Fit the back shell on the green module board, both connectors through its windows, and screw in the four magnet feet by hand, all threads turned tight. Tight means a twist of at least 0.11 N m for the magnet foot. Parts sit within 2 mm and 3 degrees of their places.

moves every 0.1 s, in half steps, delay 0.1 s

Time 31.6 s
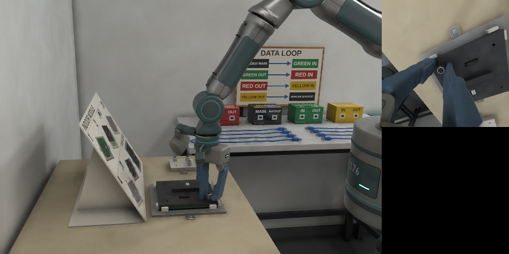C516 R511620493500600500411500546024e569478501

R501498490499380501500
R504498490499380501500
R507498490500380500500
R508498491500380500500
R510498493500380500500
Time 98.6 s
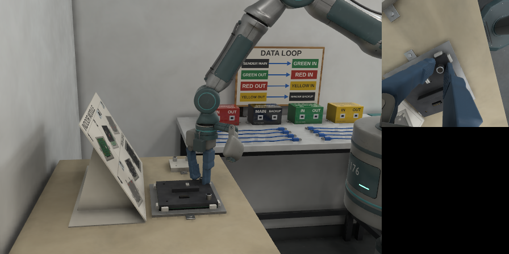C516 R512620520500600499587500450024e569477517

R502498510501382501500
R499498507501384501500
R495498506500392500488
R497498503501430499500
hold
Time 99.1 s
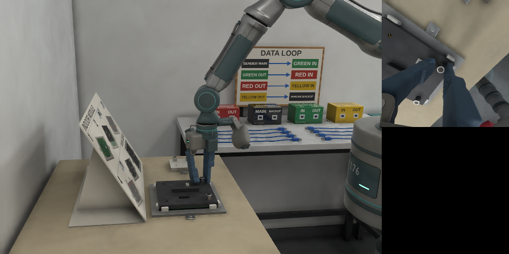C516 R512620522500600499586501551023e569478518

hold
hold
R504498498499500501496
hold
hold
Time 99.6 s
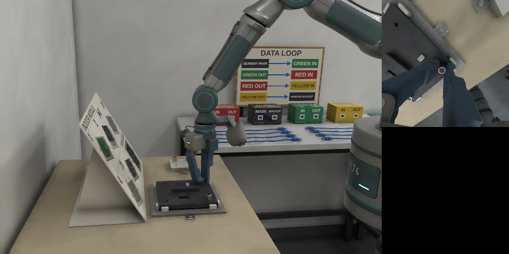C516 R511620522500600500579500561015e568478518

R506496497500550500500
R505496494500596500500
R504496493500618500500
R503496491500618500500
R503496491500618500500
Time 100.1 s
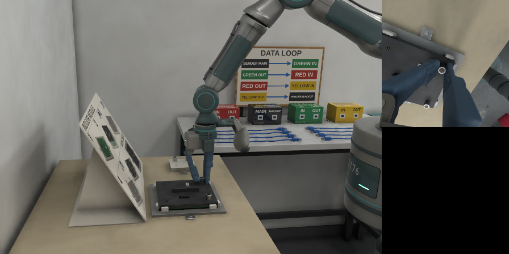C516 R511620521500600500599500511015e569478518

R501496493499618501500
R498496493499618501500
R498496493499618501500
R498496496500616500500
R497496497500616500500
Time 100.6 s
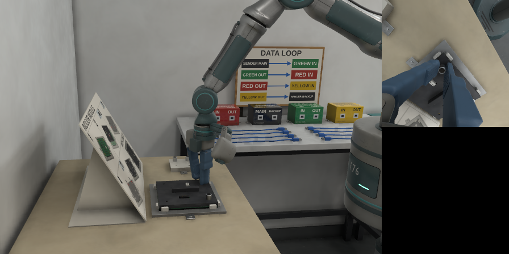C516 R511620519500600500557500418015e568478517

R496496499500618500500
R497496500501618501500
R497496500501616501500
R497496503500616500500
R499496504500616500500
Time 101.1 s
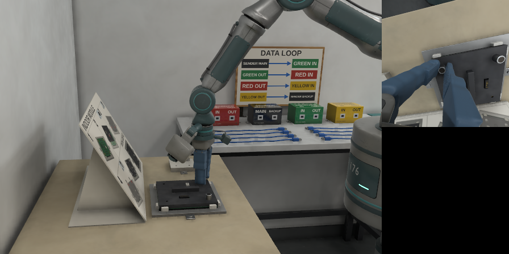C516 R509620519500600500455500411014e568479517

R500498506500616500500
R500498506500616500500
R503498506501610499500
R503500503501570499500
R504502501503526500490
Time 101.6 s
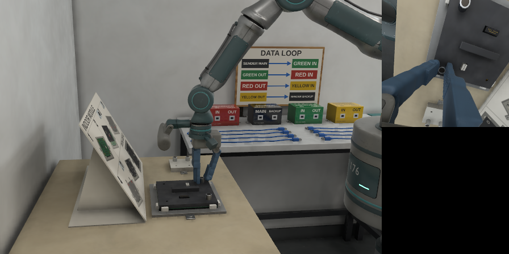C516 R508620521500600499400500494015e568480518

hold
hold
hold
R504504498500502497500
R504504501500514497500
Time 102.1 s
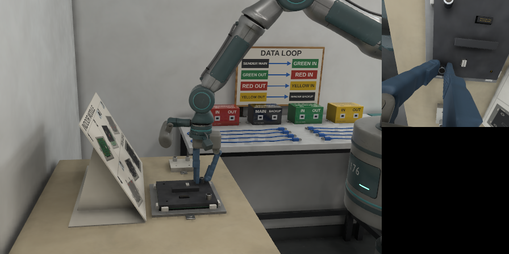C516 R508620521499600500400499506014e568479517

R504504501499528499500
R504504501500534500500
R504504501501536499500
R504504501501536499500
R504504501501536499500
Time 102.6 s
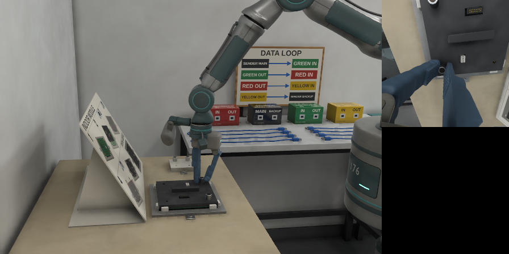C516 R508620521499600499404500529014e568480518

R504504501501538499500
R506504500501536499500
R504504498500530500500
R504504498500524500500
R504504498499518499500
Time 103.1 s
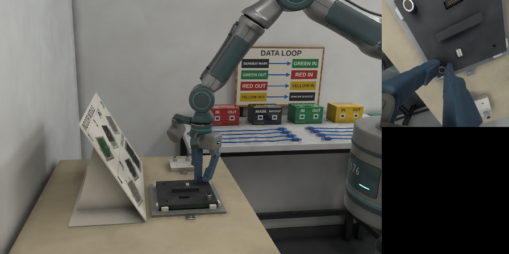C516 R508620522499600500417499556014e568479518

R504504498500514497500
R506504500501510499500
R506504500500508500500
hold
hold
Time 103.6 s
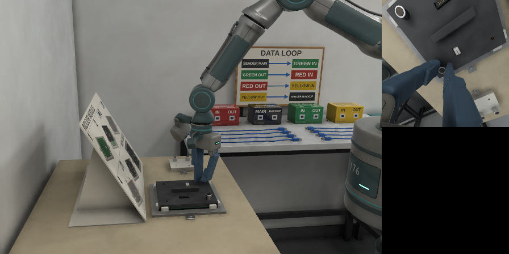C516 R508620522499600500425499566014e568479518

R504500498500500497510
R504498498
hold
hold
hold
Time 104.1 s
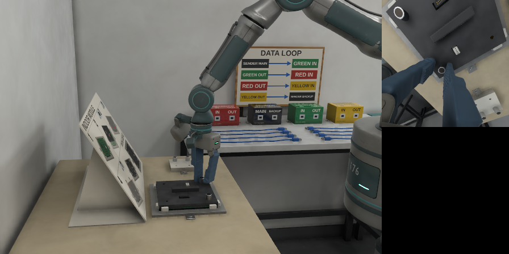C516 R508620522500600499426500567024e568479518

hold
R503490500
R501480501
R501456501501498501500
R500440506501492501500
R489446523500468500500
R479466546500440500500
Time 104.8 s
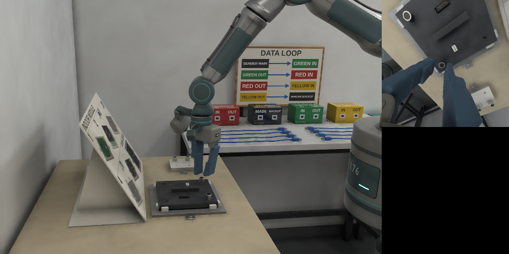C516 R508612523500600500424500565024e571474518

R470490568500416500500
R466502578500402500500
R465508582500396500500
R465508579501394501500
R466506578500396503500
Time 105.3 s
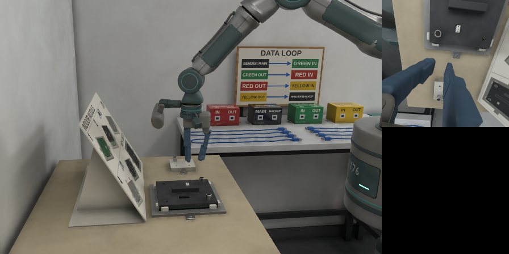C516 R500609540501600499400501496024e569479528

R467506576500400503500
R469506572501408501500
R471506563501416501500
R475504553501428501500
R482504546501438501500
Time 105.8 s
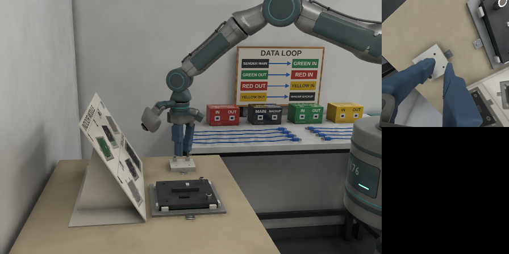C516 R491612559501600500439500420024e566491538

R486502536501450501500
R490500529499462501500
R494498519500476500500
R496500510500486500500
R499498501501494501500
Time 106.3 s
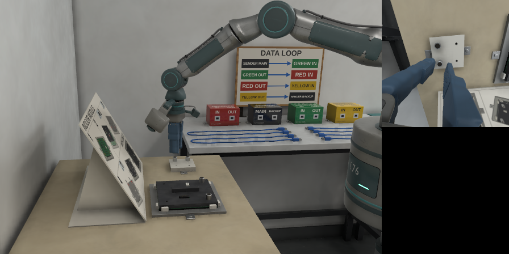C516 R487613569500600499477500403024e564498543

hold
hold
R503496500500500500500
hold
hold
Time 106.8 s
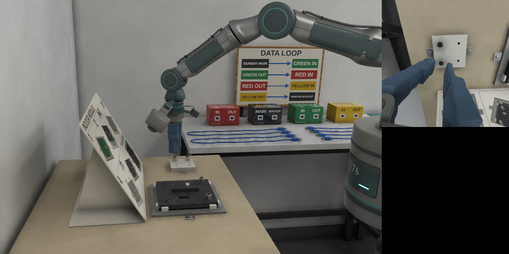C516 R486613569500600500480500402024e564499543

hold
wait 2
R504514498
R504530498
R503536500
R500526500
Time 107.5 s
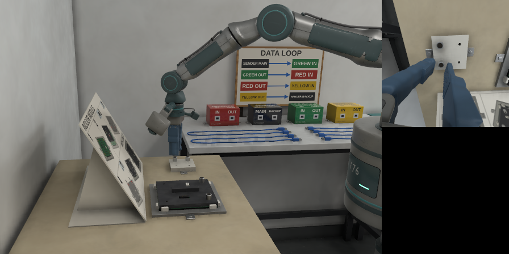C516 R487617570500600500480500402024e564501544

R503518503
R504512504
R503504503
R503502500
hold
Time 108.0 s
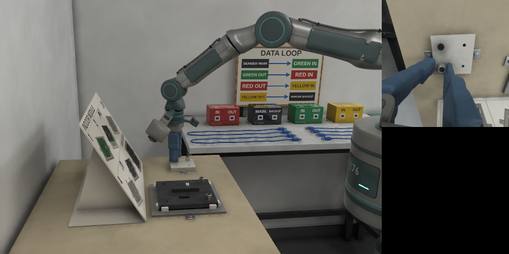C516 R486622570500600500480500402024e563505544

R504498498500500500488
hold
hold
hold
hold
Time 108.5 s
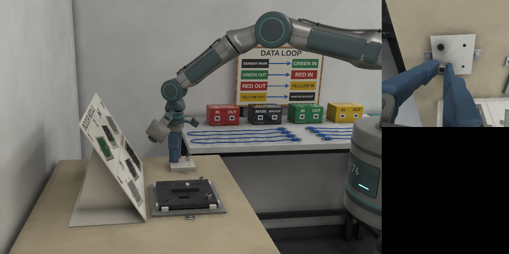C516 R487622570500600500480500402015e563505544

hold
R501498499500500500497
R501498499500500500497
R501498499501500501497
R504498498501500501497
R504498498500500500497
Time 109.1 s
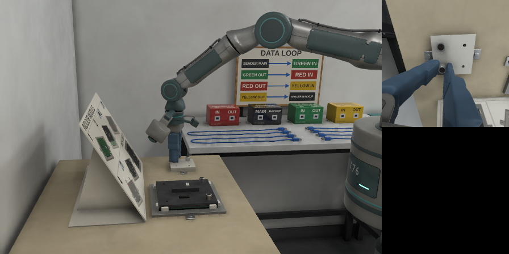C516 R487622570500600500480500402014e563505544

R504488498500500500497
R501472499500500500497
R503450494500494500500
R502432486500486500500
R503438465500464500500
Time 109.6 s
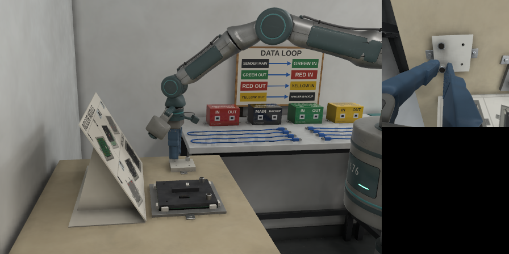C516 R487618570500600500482500402014e564501544

R502462439500434500500
R501488416501410499500
R502496404501396499500
R502498398499390499500
R502494398497388500500
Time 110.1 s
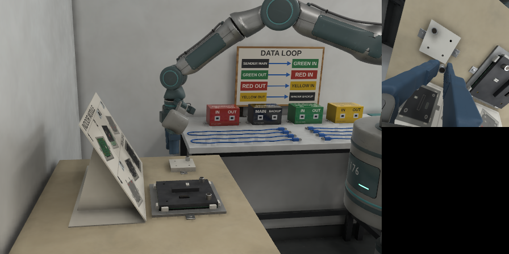C516 R486610554500600501544501410014e564491535

R503496397500388500500
R502496395500386500500
R502496395500386500500
R502498398499386499500
R502498401500390500500
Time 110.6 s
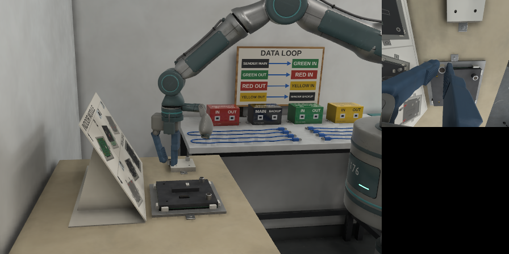C516 R486609530500600500598500482014e564488520

R502498404499394501500
R501500411499402501500
R501504419500412500500
R502506431500424500500
R502506442499436501500
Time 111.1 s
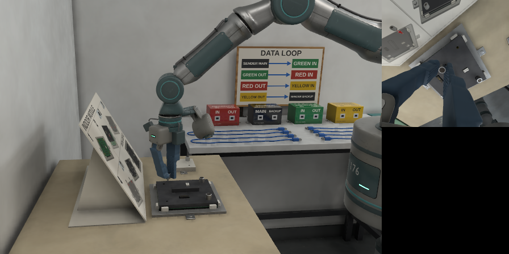C516 R486610503500600500566500575014e563488507

R503506453499448501500
R502504463500458500500
R502502472500468500500
R502500483499480501497
R503500491499490501500
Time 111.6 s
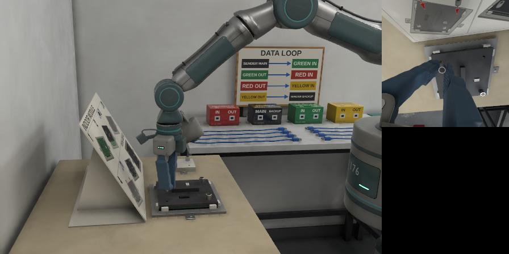C516 R486612491500600500525500597014e563490501

hold
hold
R503496500500500500500
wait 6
R500512500
R499524501
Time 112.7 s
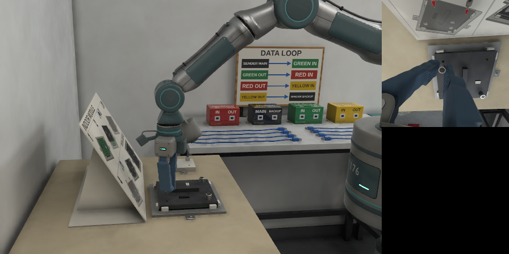C516 R486612490500600500521500598014e563490500

R500528500
R501520501
R503514500
R503508500
R503502500500498500506
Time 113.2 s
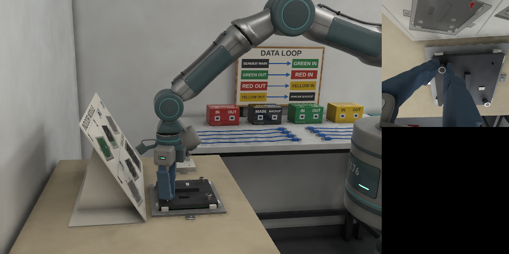C516 R486619490500600500521500598015e561495500

hold
R503498500500500500500
hold
hold
R504500498500546500500
R507500496500594500500
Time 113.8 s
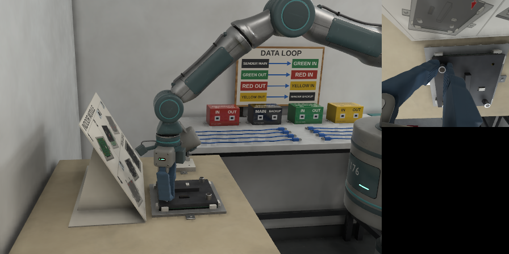C516 R486619490500600500520500598015e561495500

R507500496499614501500
R505500494497614500500
R504500493497614500500
R504500493499616499500
R501500493497616500500
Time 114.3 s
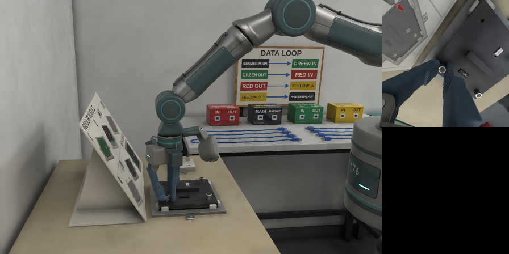C516 R487619489500600501591500541015e562495499

R501500493499616501500
R500500494499616501500
R500500494499614501500
R498500496499614501500
R497500497499616501500
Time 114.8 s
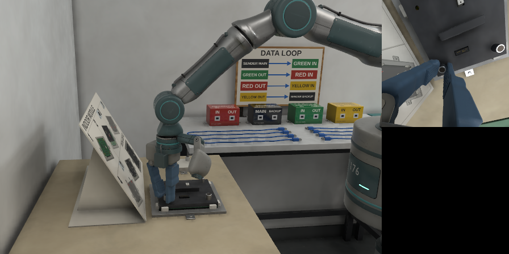C516 R486619487500600501581500441015e561496498

R496500499500616500500
R497500500500616500500
R497500500499616501500
R497500503499608501500
R499500501500568500500
